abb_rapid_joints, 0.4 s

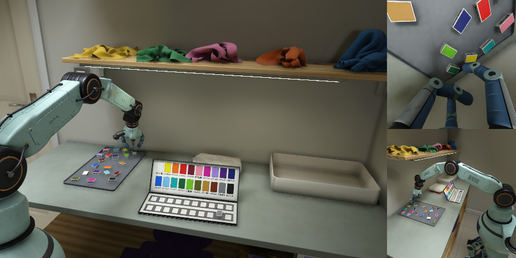R joints 5 59 57 16 43 -41, 719 -24 867, 29 15 -94, 85 40 33, 46, tips 0 28 102, 28 16 147, -28 16 147. Torso joints 289. Base. Camera -494 -592 1476, 91 20 -36, 22 -98 2
MoveAbsJ [5.3,58.6,56.6,16.1,42.6,-41.0], vmax, fine, tool0;
g_MoveTo 46.0;
Set_thumb [0.0,28.5,102.3];
Set_index [28.1,16.4,146.6];
Set_middle [-27.9,15.9,146.7];
Set_torso [289.3];
Set_base [0.0,0.0,0.0];

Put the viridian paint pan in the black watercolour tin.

MoveAbsJ [5.1,59.6,55.4,15.9,42.2,-40.5], vmax, fine, tool0;
g_MoveTo 46.1;
Set_thumb [0.0,28.3,102.2];
Set_index [28.8,17.0,146.3];
Set_middle [-28.7,16.6,146.8];
Set_base [0.0,-0.2,0.0];
